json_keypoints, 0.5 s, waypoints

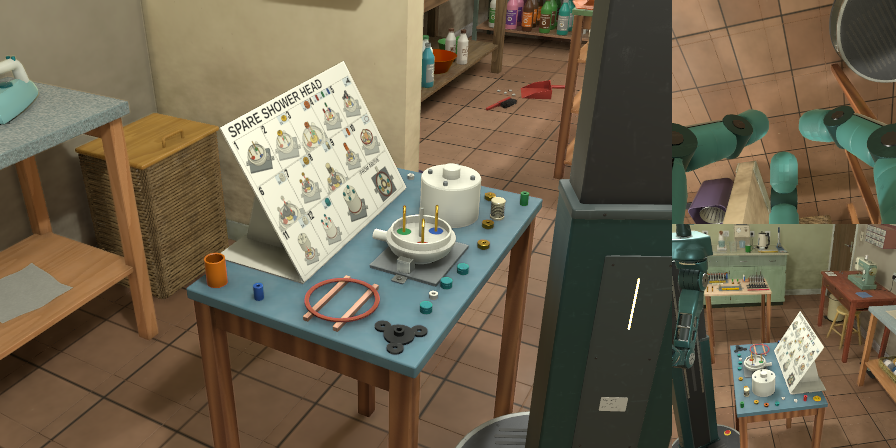R 356 -330 302, 3 2 -100, -37 93 1, 24, tips 0 -20 153, 17 10 152, -17 10 152. Base. Camera -1190 399 766, 87 7 -48, 6 -100 -2
{"arm": {"points": [352.8, -332.6, 421.6, 364.1, -350.7, 301.5, 347.8, -310.2, 301.8], "thumb": [0.0, -20.2, 152.6], "index": [17.4, 10.0, 152.2], "middle": [-17.4, 10.0, 152.2]}, "base": [0.0, 0.0, 0.000]}

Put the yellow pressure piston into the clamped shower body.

{"arm": {"points": [348.4, -332.4, 422.9, 360.3, -350.7, 302.9, 344.0, -310.2, 303.0], "thumb": [0.0, -20.7, 152.7], "index": [17.0, 10.4, 152.4], "middle": [-17.0, 10.4, 152.4]}, "base": [-0.3, 0.0, 0.077]}
